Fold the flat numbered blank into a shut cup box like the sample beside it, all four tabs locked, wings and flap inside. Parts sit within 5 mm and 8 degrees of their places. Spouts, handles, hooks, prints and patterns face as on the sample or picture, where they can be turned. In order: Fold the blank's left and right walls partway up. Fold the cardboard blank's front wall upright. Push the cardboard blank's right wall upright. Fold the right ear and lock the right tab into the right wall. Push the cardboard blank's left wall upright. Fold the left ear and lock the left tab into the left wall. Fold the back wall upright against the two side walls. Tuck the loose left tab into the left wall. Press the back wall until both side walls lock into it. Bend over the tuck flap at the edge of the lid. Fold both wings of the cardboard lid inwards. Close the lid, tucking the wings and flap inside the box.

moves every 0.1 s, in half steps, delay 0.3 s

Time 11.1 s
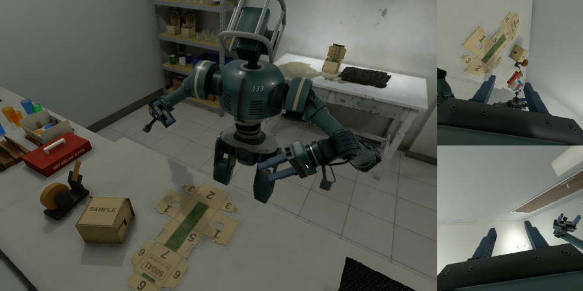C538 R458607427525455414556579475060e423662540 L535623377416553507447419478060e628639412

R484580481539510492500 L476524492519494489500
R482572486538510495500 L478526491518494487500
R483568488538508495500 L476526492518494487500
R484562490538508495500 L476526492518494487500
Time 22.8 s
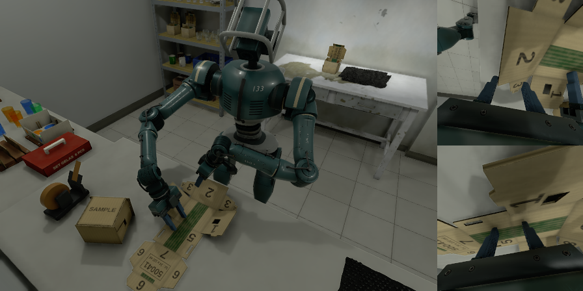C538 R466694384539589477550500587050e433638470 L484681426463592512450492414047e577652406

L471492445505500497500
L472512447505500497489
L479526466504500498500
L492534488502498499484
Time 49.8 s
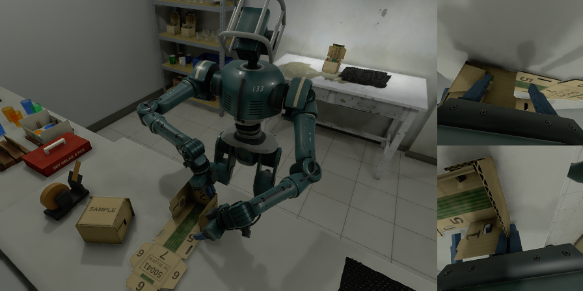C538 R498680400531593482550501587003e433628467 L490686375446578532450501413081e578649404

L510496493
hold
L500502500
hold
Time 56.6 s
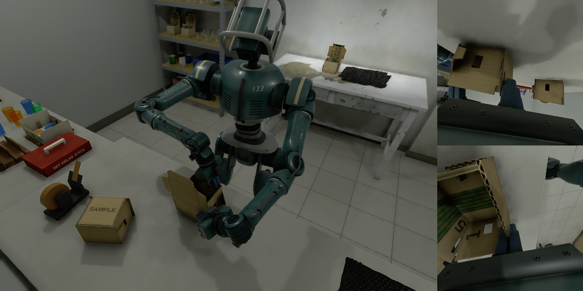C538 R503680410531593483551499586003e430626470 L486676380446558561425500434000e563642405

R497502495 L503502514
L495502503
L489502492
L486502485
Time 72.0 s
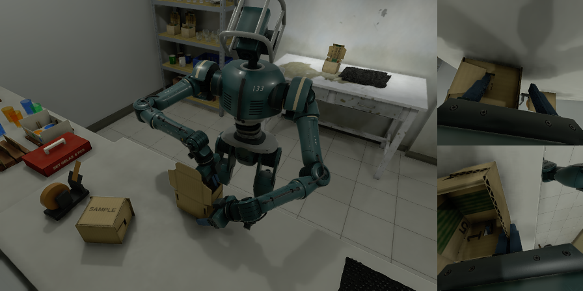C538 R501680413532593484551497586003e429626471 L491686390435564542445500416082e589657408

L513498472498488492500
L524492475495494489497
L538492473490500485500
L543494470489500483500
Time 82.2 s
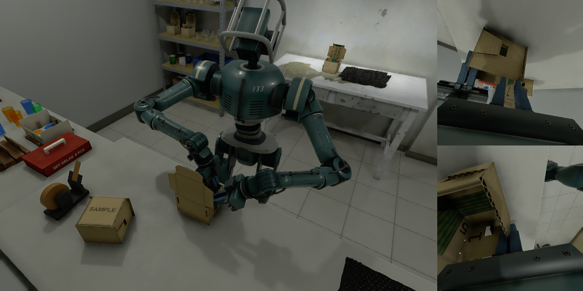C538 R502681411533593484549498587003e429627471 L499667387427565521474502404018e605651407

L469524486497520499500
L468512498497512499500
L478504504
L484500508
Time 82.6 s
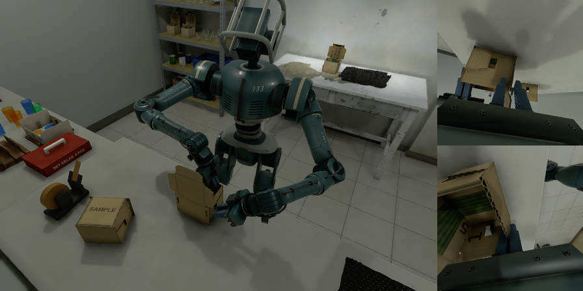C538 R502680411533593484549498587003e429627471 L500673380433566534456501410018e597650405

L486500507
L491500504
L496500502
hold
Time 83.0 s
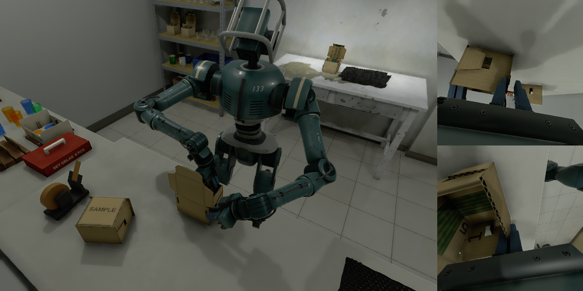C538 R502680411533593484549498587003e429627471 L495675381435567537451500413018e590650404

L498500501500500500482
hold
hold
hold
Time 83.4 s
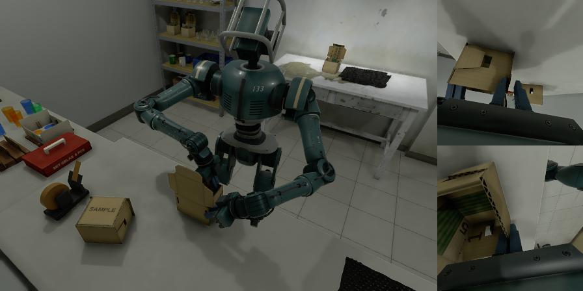C538 R502681411533593484549498587003e429627471 L494675381435567536451500413018e590650404

L498500496502498499500
L496502491511498495500
L493502486518498491500
L494502487514500493500
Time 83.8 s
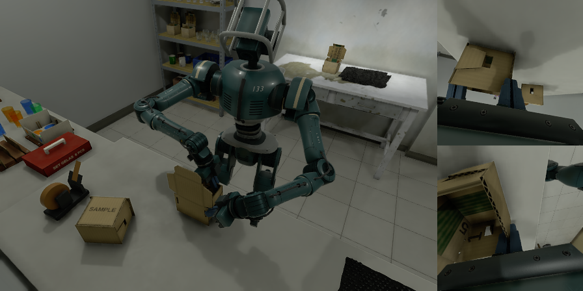C538 R501681411533593483550498587003e429627471 L493675381436567537451500413003e590650404

hold
hold
hold
L496502491508498494500
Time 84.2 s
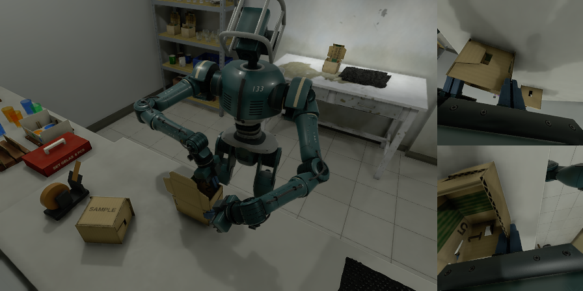C538 R501681411532593483550498587003e429627471 L492675380439566543451512414003e584648403

L492504484519498489500
L489504483521500488500
L491504486515500490500
L498500496502500499500
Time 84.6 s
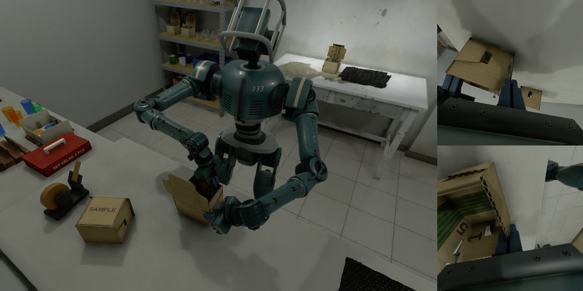C538 R502681411532593483549498587003e429627471 L492675378442565548452520415003e579646403

L504498507486500507500
L509496514478500513500
L510496515476500514500e565518502
L510498515476500514500
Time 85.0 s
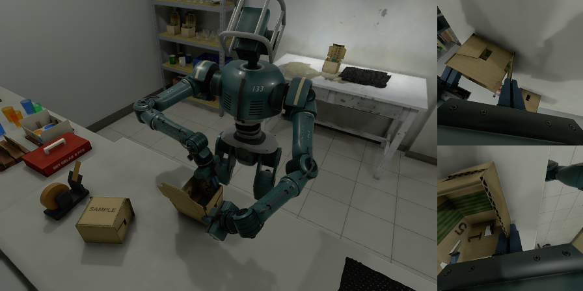C538 R501681411532593483550498587003e429627471 L491675377444565551453526416003e573643403

L511498517479500512500
L511500519486500509500
L511500519493502504500
L511500523498502501500
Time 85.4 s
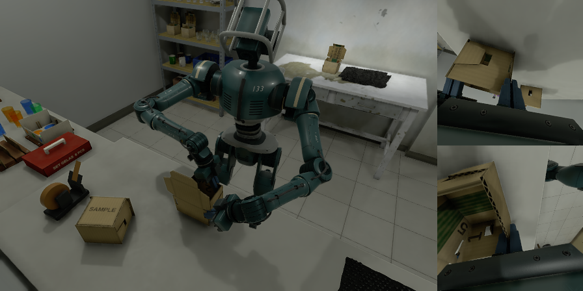C538 R502681411532593483549498587003e429627471 L493675380437567539452506413003e586648403

L510500529
L510500531
L509502531
L506502530
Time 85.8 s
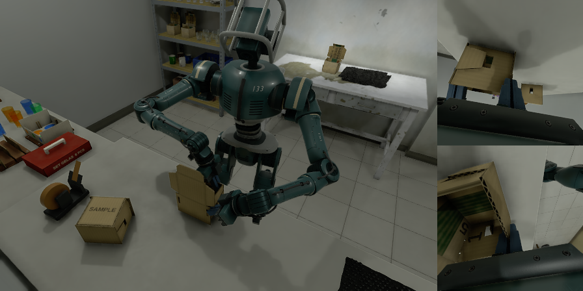C538 R502681412533593484548498588003e429627471 L495675383434567534453499412003e593650404

hold
hold
hold
L494502514
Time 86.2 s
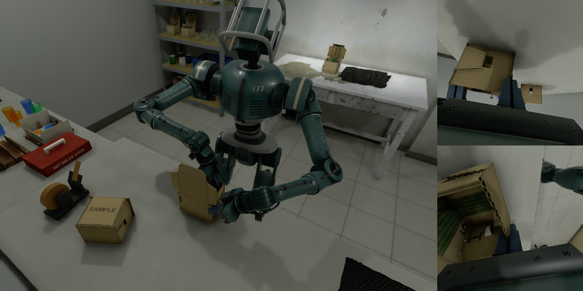C538 R503681413533593485547498588003e429627471 L497675384433567532455498411003e597651405

L488502503
L487502495
L489502492504506498521
L494502496
hold
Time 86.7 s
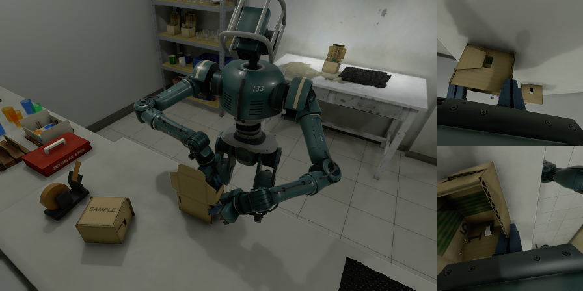C538 R503681412533593484548498588003e429627471 L496675383434567534454499411003e595651405

hold
hold
hold
hold
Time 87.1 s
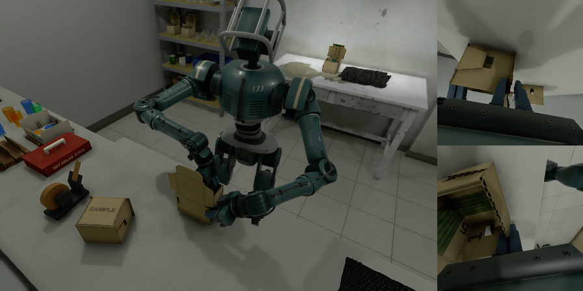C538 R502680411533593484549498587003e429627471 L494675382435567536451500413024e591650404

hold
L514468489499500503507
L529436482
L527418482
L515416490501500502500
L503412496499500503500
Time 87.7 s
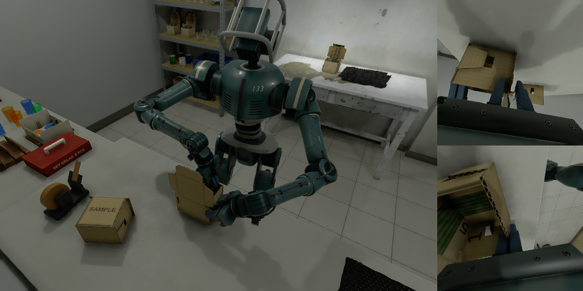C538 R502680411533593484549498587003e429627471 L495673382435567536451500413026e592649404

L496412502500500504500e496460487
L486412507500500504500
L477420511499500503500
L459432520
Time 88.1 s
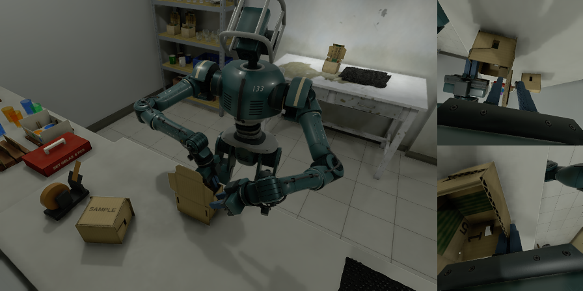C538 R502680411533593484549498587003e429627471 L499654379434566536451499413031e594642401

L448448525499500503500
L456478524
L471506514
L480520510
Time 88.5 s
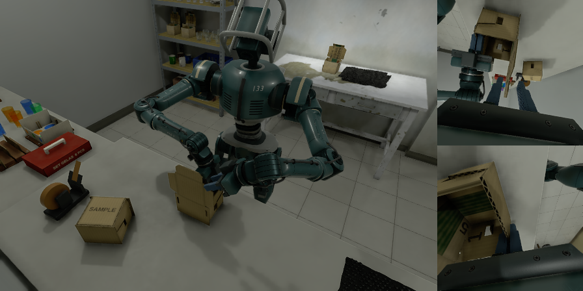C538 R502680411533593484549498587003e429626471 L494637382432565535451497413031e589634399

L482520509
L487512506
hold
hold
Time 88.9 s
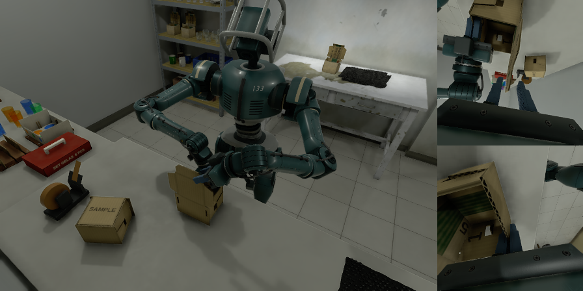C538 R502680411533593484549498587003e429626471 L487636386432564535451496413031e584634399

L500500500500500500469
hold
hold
hold
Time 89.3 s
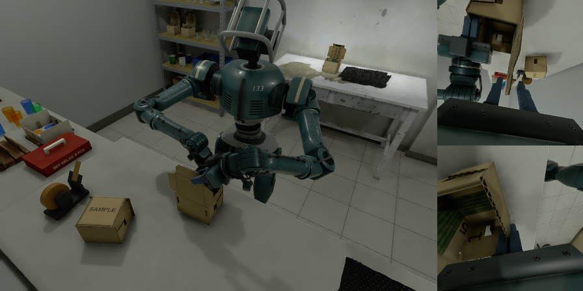C538 R502680411533593484549498587003e429626471 L485637387432564535451496413030e583635399

hold
hold
hold
hold
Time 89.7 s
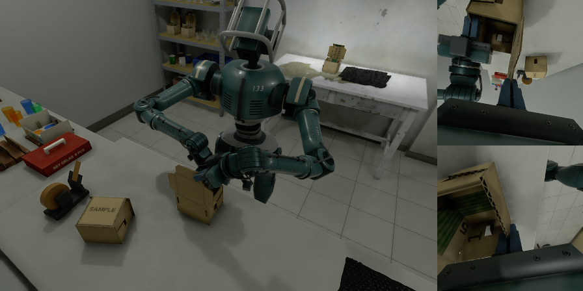C538 R502680411533593484549498587003e429626471 L485637387432564535451496413003e583635399

L502502499487500506500
L502502499474500515500
L503502501467502518500e539514503
L504502503467502518500
L504504503469500518500
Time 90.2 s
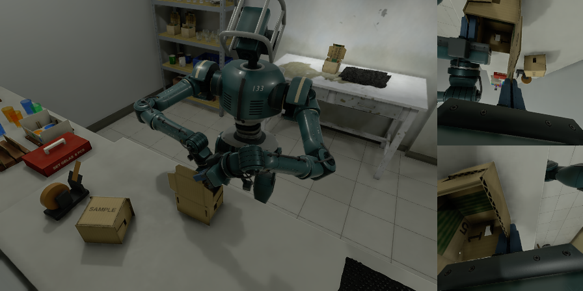C538 R502680411533593484549498587003e429626471 L485637387428563529452486413002e586636399

L501504502469500518500
L501504502467502518500
L501504502467502518500
L504504503467502518500
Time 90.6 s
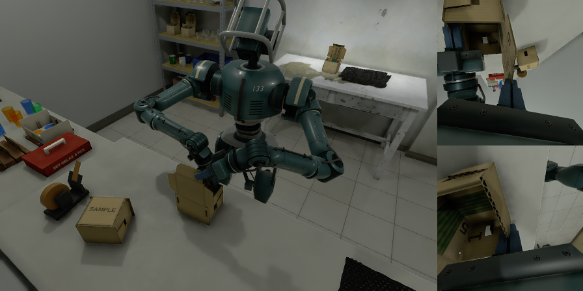C538 R502680411532593484549498587003e429626471 L486637388421559516455463419002e592639400

L501504502469502518500
L501504502469502518500
L501506502469502518500
L502504504467502518500
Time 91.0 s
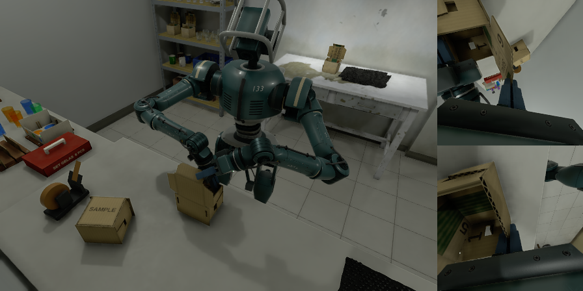C538 R502680411532593484549498587003e429626471 L486638388413549502463436433002e600644403

L502504504469502518500
L501504502469502518500
L501504502469502518500
L501504502469502518500
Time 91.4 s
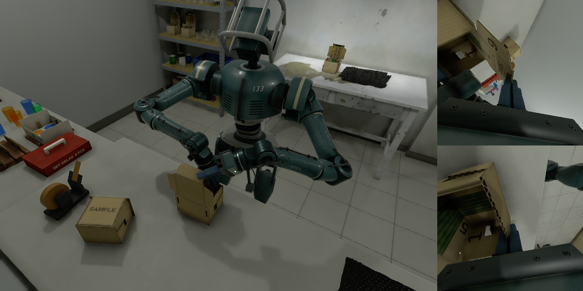C538 R502680411532593484549498587003e429627471 L487639389408538492471420448002e604648405

L501504502469502518500
L501504502469502518500
L501502502472502516500
L500500500495502503500
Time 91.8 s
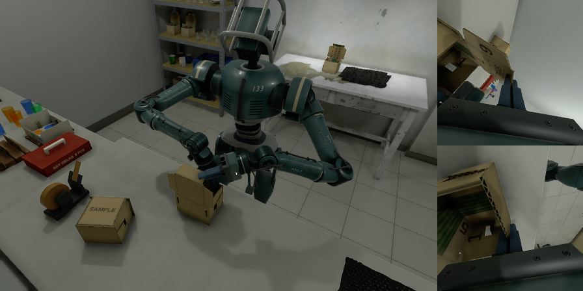C538 R502680411532593484549498587003e429627471 L487640389404521484484406471002e609655410

L500496500519502489500
L499494498531500482500
L499494498533500482500
L499496498533502482500
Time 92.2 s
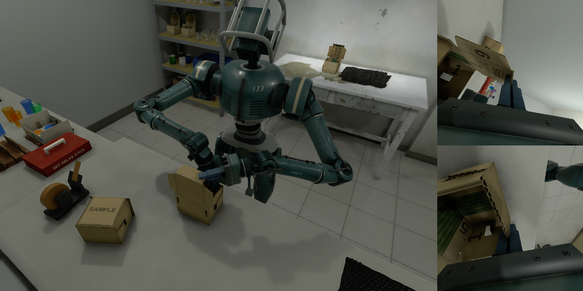C538 R502681411532593484549498587003e429626471 L487640389403516483488403478002e611657412

R500502500502500499516 L499496498531502482538
L500498500519500489500
hold
hold
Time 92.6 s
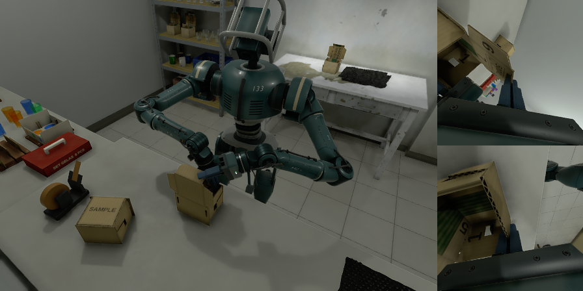C538 R502681411532593484549498587003e429626471 L487639389406532489475414455002e607651408

L500500500500502500500
hold
hold
hold
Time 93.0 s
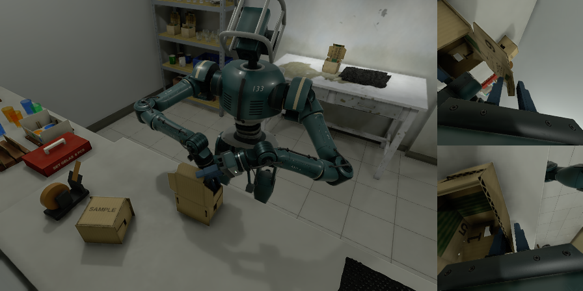C538 R502681411532593484549497587019e429627471 L487639389407536491472417451033e606649406

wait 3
R486460507 L514494502
R473424513500502500536 L530488503
R470428512498510501500 L538484504
R476454505496518500500 L535486503502498499514
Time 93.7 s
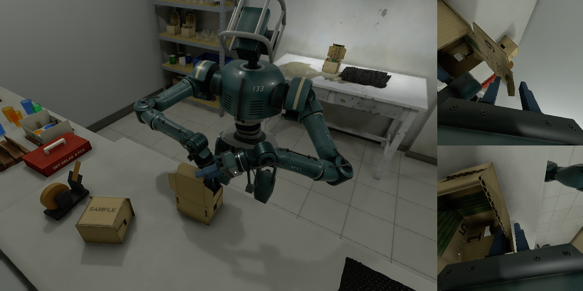C538 R501678411533593484549497587019e429625471 L488638389407536492472418451040e607649406

R478468500496522500500 L527488496509488496500
R477470498495522503500e486474516 L517488489518476491500
R477470498495522503500 L511488490523470489500
R477470498494522501500 L509490491523470489500
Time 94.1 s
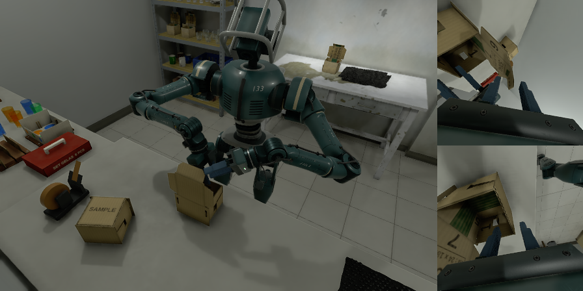C538 R495666413531593479557499582045e425620475 L494636390408537491472418449044e612647407

R477470498494522501500 L507492492523470489500
R477472498496522502500 L505494493524470490500
R476472496496522502500 L505496496524470490500
R475472494495522503500 L503498496522472489500
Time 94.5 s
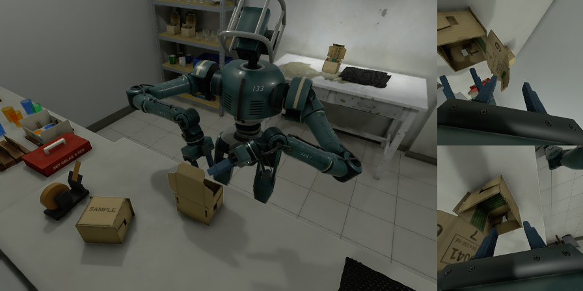C538 R490660412526592470570504571055e422616478 L497633388414547479479430431054e611644406

R473472495495522503500 L501500497522472489500
R474470493494522501500 L498504496523470489500
R474472493494522501500 L498504496523470489500
R473474491495524503500 L497506499523470489500
